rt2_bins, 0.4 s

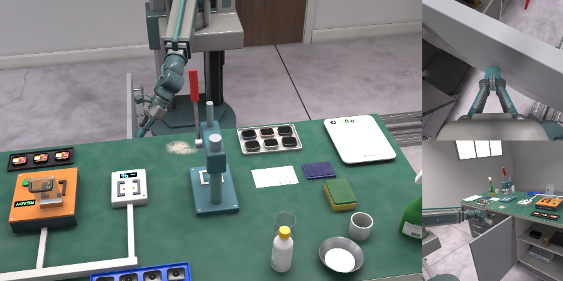R 580 -240 635, 35 -58 -73, -86 -52 0, 0. Base. Camera 2069 -153 1832, -76 9 -64, 13 99 -2

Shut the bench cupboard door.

0 133 86 128 133 131 156 254 128 128 128
